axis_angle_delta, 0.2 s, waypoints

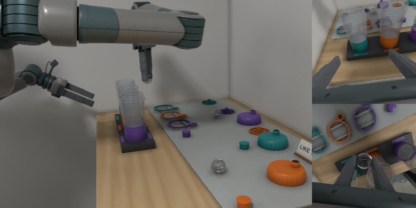R 570 -355 218, 0 0 -100, -100 3 0, 39. L 528 -105 131, 43 -75 -50, -87 -50 0, 128. Base. Camera -547 -785 427, 91 32 -26, 32 -95 -7

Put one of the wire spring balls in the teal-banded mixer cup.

right position: 3.5 7.5 2.8; rotation: 0.06 -0.99 0.10 0.3; gripper: 3.4
left position: 0.0 0.0 0.0; rotation: 0.44 -0.57 -0.70 0.1
base: 0.0 0.0 0.0
